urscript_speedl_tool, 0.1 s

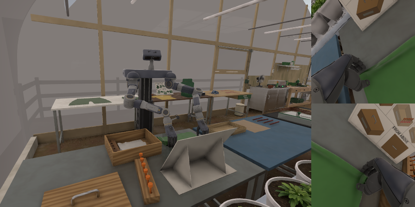R 138 561 1080, -8 99 15, 45 17 -87, 38, tips 16 21 125, 21 75 128, 4 74 126, -14 74 123, -29 76 111. L 394 561 1210, -8 98 16, -45 -18 88, 39, tips 15 -21 125, 21 -74 127, 4 -76 126, -13 -74 123, -29 -78 111. Base. Camera 589, 1 23 97, 100 -3 0

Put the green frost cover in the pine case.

speedl(in_tool([0.015, -0.021, -0.118, -0.03, 0.00, -0.18]), a=5) # right
rq_move(99) # right
set_thumb([0.000, 0.000, 0.000]) # right
set_index([-0.007, 0.006, -0.013]) # right
set_middle([-0.001, 0.027, -0.001]) # right
set_ring([0.004, 0.022, 0.000]) # right
set_little([0.001, 0.026, -0.009]) # right
speedl(in_tool([0.012, 0.042, -0.110, 0.02, 0.00, 0.17]), a=5) # left
rq_move(97) # left
set_thumb([0.000, 0.000, 0.000]) # left
set_index([0.000, 0.000, 0.000]) # left
set_middle([0.000, 0.000, 0.000]) # left
set_ring([0.000, -0.010, -0.003]) # left
set_little([0.000, 0.000, 0.000]) # left
set_base([0.000, 0.000, 0.00])
